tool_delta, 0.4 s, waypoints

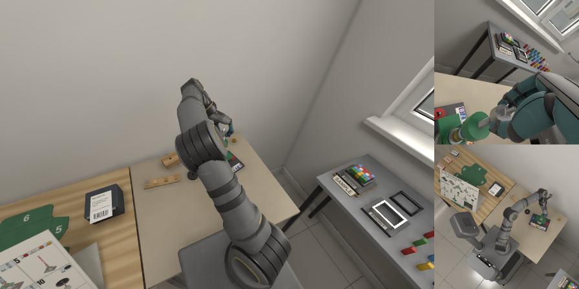R 27 509 529, 4 100 2, 95 -3 -30, 18, tips 12 23 104, 17 54 105, 3 53 105. Base. Camera 749, 0 74 67, 100 0 0

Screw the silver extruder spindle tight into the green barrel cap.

R500501499500500503499t500499500i500501500m500501500 B500500500
